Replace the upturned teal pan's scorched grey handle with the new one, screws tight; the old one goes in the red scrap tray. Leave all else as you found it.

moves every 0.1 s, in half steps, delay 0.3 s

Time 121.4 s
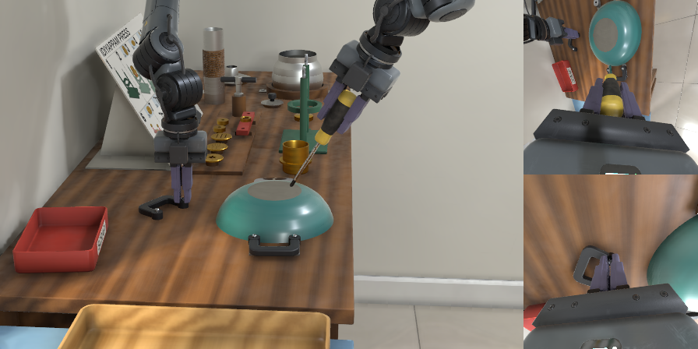C521 R460660639499600499600501497008e453542700 L528608593455586522579550464030e594504525

R501498501
R501488501
R506480503500500500540
R514480506497500500540
R529480513492500500540
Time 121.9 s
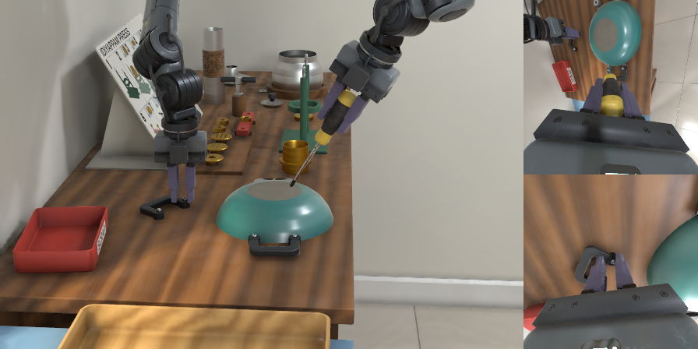C521 R461660639500600500600500497020e453542701 L528608593455587522579550464030e594504525

R543474525484500501540e490486562
R557470534480500499532
R570474539477500499500
R578484542473500501500
R580492543470500501500
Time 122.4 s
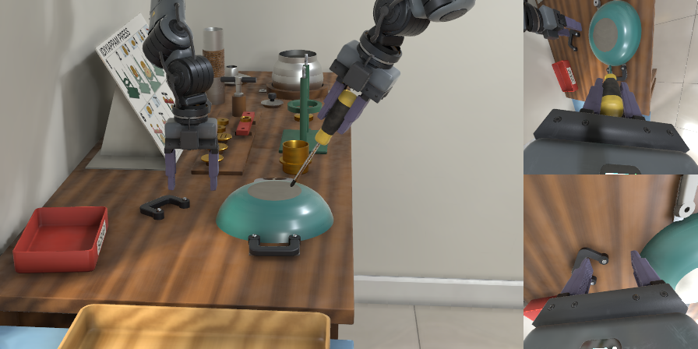C521 R467653642499600493600501498077e451540711 L528608593455587522579550464030e594504524

R580500543472500499500
R580506543473500501500e530500538
R577508540473500501500e536506526
R567512539474498502500e541510519
R553512530480500502500
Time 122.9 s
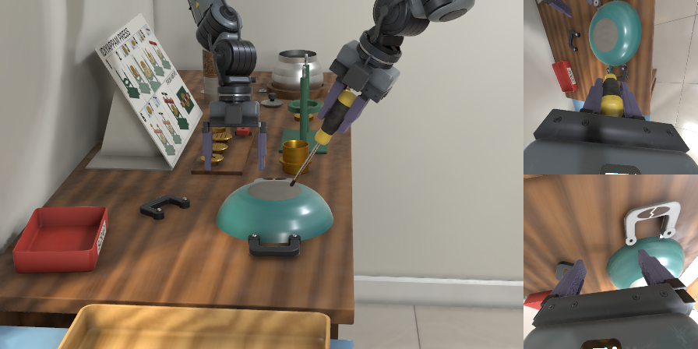C521 R487650654500595470600500497094e454537729 L528608593455586522579550464030e594504524

R538508519487500501500
R521506510492500500500
hold
hold
R501500499
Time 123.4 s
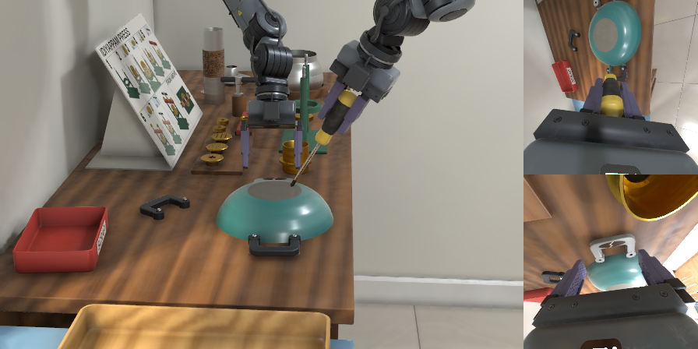C521 R504652663499587452600500498094e464539734 L528608593455587522579550464030e594504525

hold
R500504500
R499512496
R500520492
R500526492
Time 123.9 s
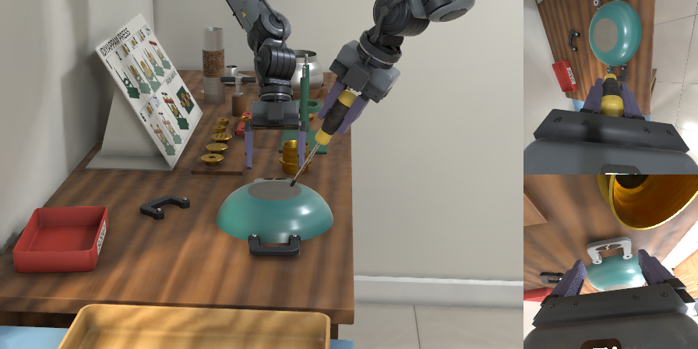C521 R505652663499587450600500498094e465539734 L528608593455587522579550464030e594504525

R500526492
R499522493
R500514494500498500500
hold
hold
